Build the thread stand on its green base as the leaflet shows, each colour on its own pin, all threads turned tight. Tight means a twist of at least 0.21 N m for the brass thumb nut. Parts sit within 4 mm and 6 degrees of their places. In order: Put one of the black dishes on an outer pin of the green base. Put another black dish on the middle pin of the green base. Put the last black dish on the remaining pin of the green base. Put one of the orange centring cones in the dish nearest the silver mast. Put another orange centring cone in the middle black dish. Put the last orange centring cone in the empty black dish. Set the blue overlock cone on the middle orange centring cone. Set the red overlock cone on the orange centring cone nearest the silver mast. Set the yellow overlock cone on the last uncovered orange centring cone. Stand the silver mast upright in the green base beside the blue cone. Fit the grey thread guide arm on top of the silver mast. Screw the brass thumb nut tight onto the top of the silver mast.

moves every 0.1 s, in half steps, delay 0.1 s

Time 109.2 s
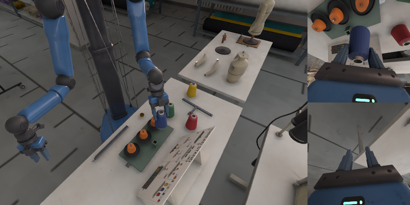C548 R362693327504598480598500519040e376643417 L509674380514593465593500538058e481641475

L480500496
L456500491
L430504485
L416508481
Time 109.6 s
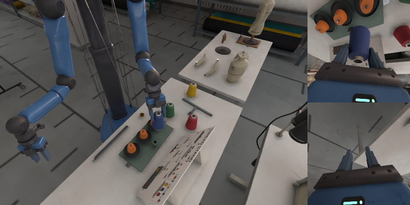C548 R363693327504598480598500519040e376643417 L503675378514593465593500538058e479641474

L418508481
L430506483
L450504487
L466502493
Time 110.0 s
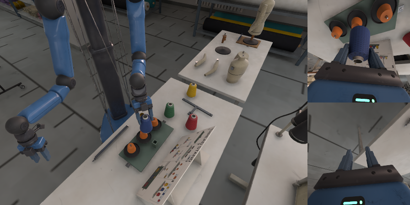C548 R363693327504598480598500519040e376643417 L487677374514593465593500538058e474641473

L484500498
hold
hold
L500510502
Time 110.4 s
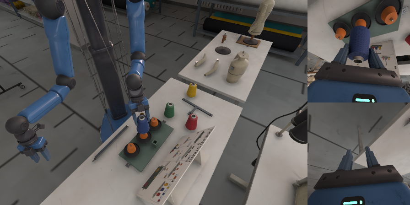C548 R363693327504598480598500519040e376643417 L483677373514593465593500538058e473641472

L498522502
L498532500
L500538500
L500546502
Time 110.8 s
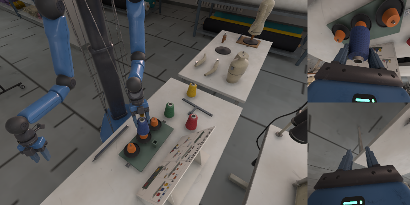C548 R363693327504598480598500519040e376643417 L483683373514593465593500538058e473641473

L500548502
L500548500
L500546500
L500534500
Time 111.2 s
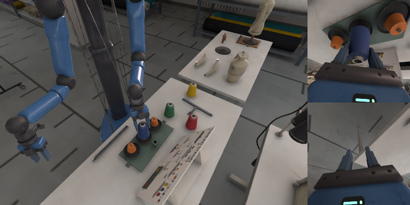C548 R363693327504598480598500519040e376643417 L483694373514593465593500538058e472642474

L500522502
hold
L500502502
hold
hold
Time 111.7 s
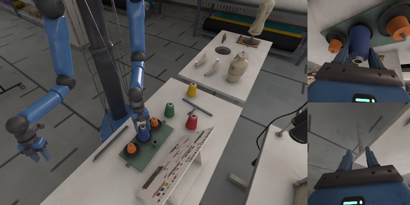C548 R363693327504598480598500519040e376643417 L483698373514593465593500538058e473642474

L500502500500500500518
hold
hold
hold
L500498500
